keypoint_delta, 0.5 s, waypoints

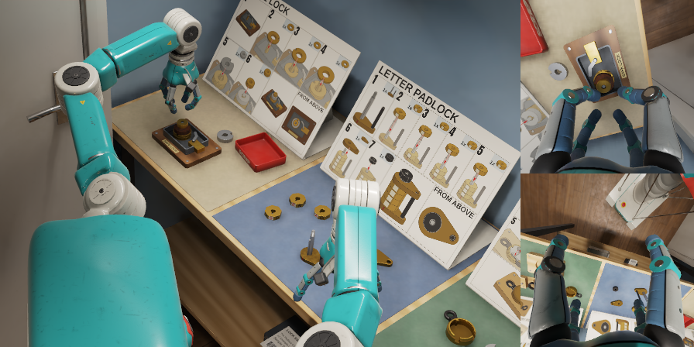R 217 1125 1022, 0 100 0, -21 0 98, 126, tips 0 -73 123, 72 0 123, 0 72 123, -72 0 123. L -106 1248 1721, -1 100 0, -43 -1 -90, 36, tips 0 28 122, 21 0 121, 0 -21 121, -21 0 121. Base. Camera 2215, 5 65 76, 100 -7 0

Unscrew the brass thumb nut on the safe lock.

R500500500 L498512501498500495505499507t500500501i507500502m500493502r493500502
